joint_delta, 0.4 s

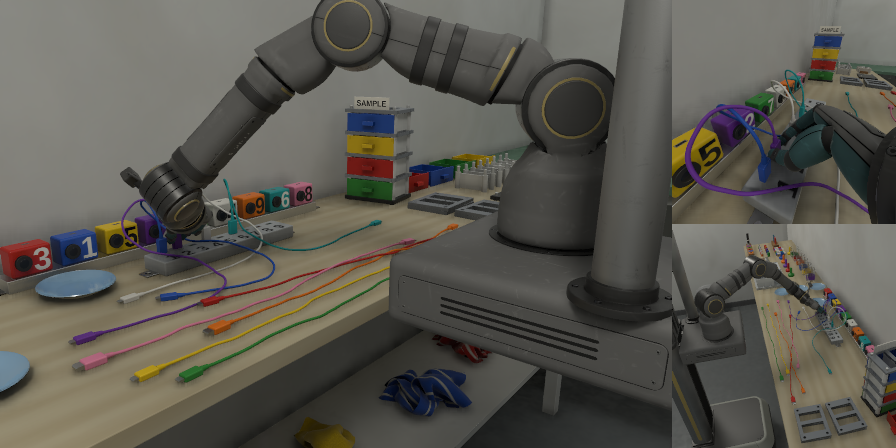R joints -28 64 5 73 100 -62 4, 621 148 45, 70 -2 -71, 7 -99 9, 3, tips 15 29 104, 13 51 105, 6 38 53. Torso joints 537. Base. Camera -182 704 326, 62 -74 -26, -77 -64 0

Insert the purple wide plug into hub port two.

R497505499503497499502497t498522491i504476489m500500500 B500500500
